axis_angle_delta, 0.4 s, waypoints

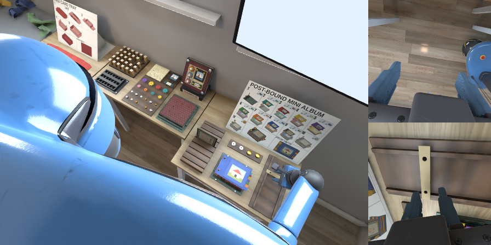R 475 -244 59, 20 19 -96, -95 -19 -24, 30. L 258 698 200, 0 0 -100, 0 -100 0, 94. Base. Camera 85 35 938, 40 25 -88, 54 -84 0

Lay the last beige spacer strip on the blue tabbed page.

right position: 1.8 -1.7 -0.3; rotation: -0.47 0.66 -0.59 19.3
left position: 0.0 0.0 0.0
base: 0.0 0.0 0.0
